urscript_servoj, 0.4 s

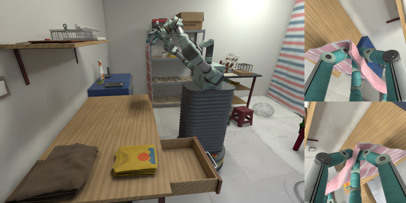R joints 125 18 -61 82 117 -128 -82, 560 -68 1341, 81 12 -57, -57 -8 -82, 1, tips 0 -12 146, 6 4 144, -5 4 144. L joints 126 24 -65 86 118 -124 -85, 559 109 1335, 81 -11 -57, 57 -8 82, 1, tips 0 16 144, 5 -1 142, -4 0 140. Torso joints 251. Base. Camera 656 1330 1379, -8 -92 -39, -100 9 -1
servoj([2.1790, 0.3057, -1.0651, 1.4236, 2.0367, -2.2412, -1.4378]) # right
rq_move(253) # right
set_thumb([0.000, -0.012, 0.146]) # right
set_index([0.006, 0.004, 0.144]) # right
set_middle([-0.005, 0.004, 0.144]) # right
servoj([2.2040, 0.4192, -1.1344, 1.4934, 2.0578, -2.1673, -1.4867]) # left
rq_move(253) # left
set_thumb([0.000, 0.016, 0.144]) # left
set_index([0.005, -0.001, 0.142]) # left
set_middle([-0.004, 0.000, 0.140]) # left
set_torso([0.251])
set_base([0.000, 0.000, 0.0000])

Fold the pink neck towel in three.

servoj([2.1792, 0.3120, -1.0640, 1.4289, 2.0401, -2.2418, -1.4368]) # right
rq_move(255) # right
set_thumb([0.000, -0.003, 0.141]) # right
set_index([-0.003, -0.002, 0.138]) # right
set_middle([0.004, -0.003, 0.137]) # right
servoj([2.2066, 0.4136, -1.1366, 1.4918, 2.0578, -2.1680, -1.4835]) # left
rq_move(236) # left
set_thumb([0.000, -0.003, 0.133]) # left
set_index([-0.016, 0.009, 0.125]) # left
set_middle([0.015, 0.009, 0.126]) # left
set_base([0.007, 0.098, 0.0009])
